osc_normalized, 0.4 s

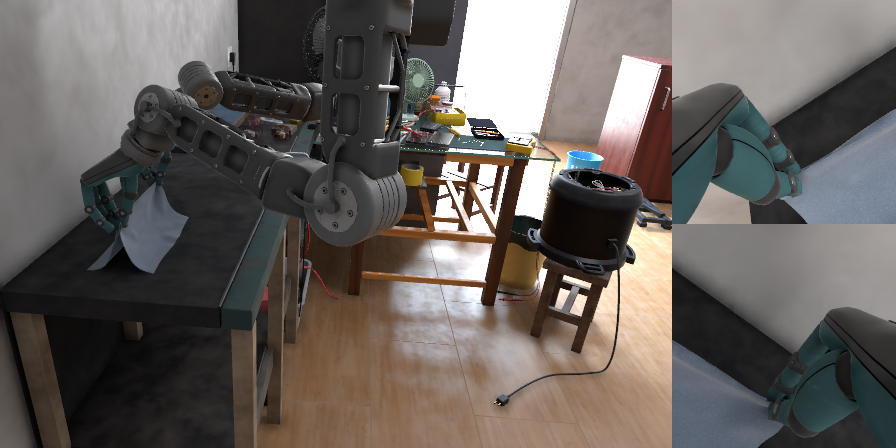R 430 -104 716, 1 0 -100, 100 0 1, 0, tips 15 36 124, 21 47 125, 7 47 126, -13 47 122. L 424 95 716, 2 0 -100, -100 0 -2, 0, tips 16 -37 126, 21 -49 125, 7 -47 126, -13 -47 122. Base. Camera 57 886 1097, -1 -91 -42, -100 -2 6

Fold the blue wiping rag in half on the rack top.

[0.091, 0.000, 0.141, 0.000, 0.000, 0.000, 1.00, 0.001, -0.006, 0.001, 0.000, 0.000, 0.000, 0.000, 0.000, 0.000, 0.000, 0.000, 0.000, 0.090, -0.001, 0.141, 0.000, 0.000, 0.000, 1.00, -0.004, 0.012, 0.012, -0.003, -0.004, 0.007, 0.000, 0.000, 0.000, 0.000, 0.000, 0.000, 0.000, 0.000, 0.000]
